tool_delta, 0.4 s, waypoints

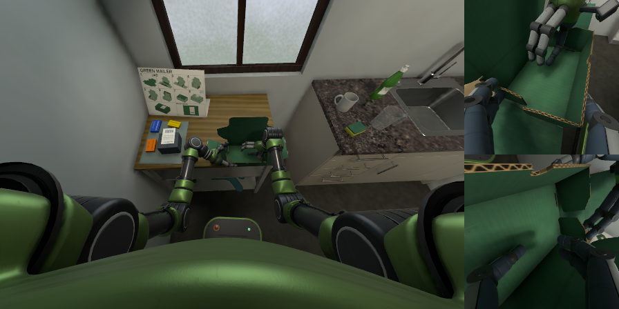R 88 823 461, -70 69 16, -68 -72 14, 50, tips 0 -34 145, 12 33 147, -12 33 147. L -8 805 423, 72 59 37, 37 13 -92, 123, tips 0 69 147, 12 -75 146, -12 -67 148. Base. Camera 864, 0 88 47, 100 0 0

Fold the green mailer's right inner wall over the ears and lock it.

R501491505500500501530t500470499i500500499m500500499 L499497503497499497477t500490502i500514504m500507501 B500500500
